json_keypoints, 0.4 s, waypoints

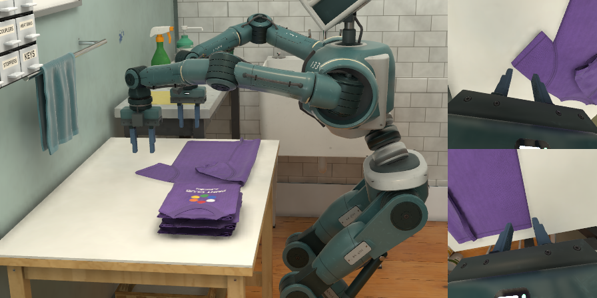R 528 -166 839, 0 0 -100, 100 0 0, 40. L 611 114 837, -1 0 -100, -100 1 1, 40. Base. Camera 114 1966 1406, 13 -95 -29, -99 -13 -2
{"right": {"points": [527.3, -165.8, 958.8, 497.7, -166.2, 838.7, 558.0, -166.3, 839.0]}, "left": {"points": [612.4, 113.9, 957.3, 580.8, 114.5, 837.7, 641.1, 113.7, 837.0]}, "base": [0.0, 0.0, 0.000]}

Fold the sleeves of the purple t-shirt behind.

{"right": {"points": [531.6, -193.2, 911.9, 501.9, -193.6, 791.8, 562.3, -193.8, 792.1]}, "left": {"points": [613.2, 87.3, 911.8, 582.6, 87.5, 792.0, 642.9, 86.6, 791.7]}, "base": [-0.2, 0.0, 0.000]}
